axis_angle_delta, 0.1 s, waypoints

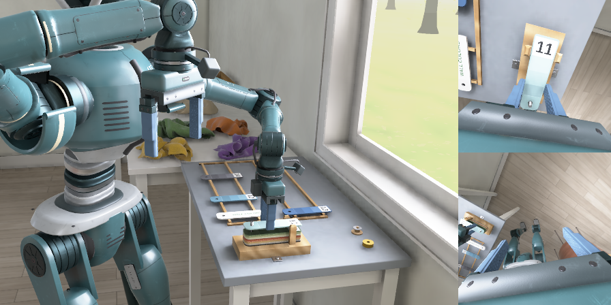R 377 -179 412, 0 0 -100, 0 -100 0, 110. L 361 224 85, 0 -1 -100, 70 -72 1, 39. Base. Camera 869 -810 668, -49 81 -33, 85 53 3

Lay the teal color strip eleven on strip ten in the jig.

left position: 0.0 0.0 -0.3; rotation: 0.98 0.19 0.04 0.7; gripper: 3.3
base: 0.0 0.0 0.0
